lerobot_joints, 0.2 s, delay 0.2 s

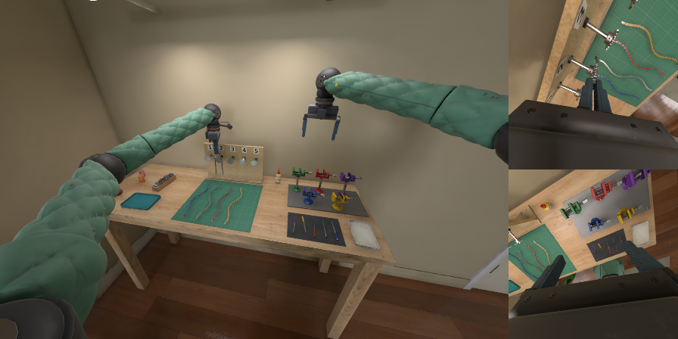R joints 106 13 -91 67 -77 98 -125, 914 61 362, 0 0 -100, 0 -100 0, 110. L joints 82 57 -67 75 81 -103 -46, 883 575 216, 0 0 -100, -89 -46 0, 5. Torso joints 605. Camera 150 41 591, 81 34 -49, 38 -92 0
{"right_j1.pos": 105.7, "right_j2.pos": 12.8, "right_j3.pos": -90.7, "right_j4.pos": 66.8, "right_j5.pos": -77.3, "right_j6.pos": 98.1, "right_j7.pos": -125.1, "right_grip.pos": 100, "left_j1.pos": 81.7, "left_j2.pos": 56.7, "left_j3.pos": -67.5, "left_j4.pos": 75.5, "left_j5.pos": 81.1, "left_j6.pos": -103.5, "left_j7.pos": -46.2, "left_grip.pos": 5, "t1.pos": 605.1}

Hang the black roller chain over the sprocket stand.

{"right_j1.pos": 105.7, "right_j2.pos": 12.8, "right_j3.pos": -90.7, "right_j4.pos": 66.8, "right_j5.pos": -77.3, "right_j6.pos": 98.1, "right_j7.pos": -125.2, "right_grip.pos": 100, "left_j1.pos": 82.9, "left_j2.pos": 57.0, "left_j3.pos": -69.2, "left_j4.pos": 74.8, "left_j5.pos": 81.7, "left_j6.pos": -102.6, "left_j7.pos": -60.6, "left_grip.pos": 0, "t1.pos": 604.0}
